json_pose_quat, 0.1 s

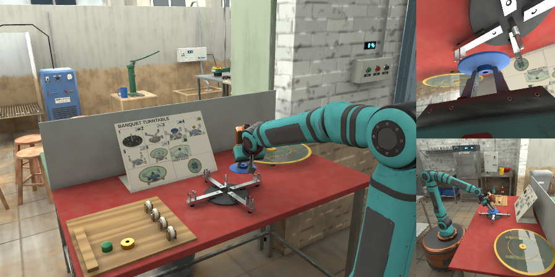R 693 33 122, 69 -8 -72, 11 99 0, 32. Camera -443 540 626, 91 -29 -30, -31 -95 -3
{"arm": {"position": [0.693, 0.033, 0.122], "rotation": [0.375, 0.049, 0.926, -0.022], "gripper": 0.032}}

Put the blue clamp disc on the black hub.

{"arm": {"position": [0.683, 0.099, 0.128], "rotation": [0.375, 0.020, 0.927, -0.008], "gripper": 0.018}}
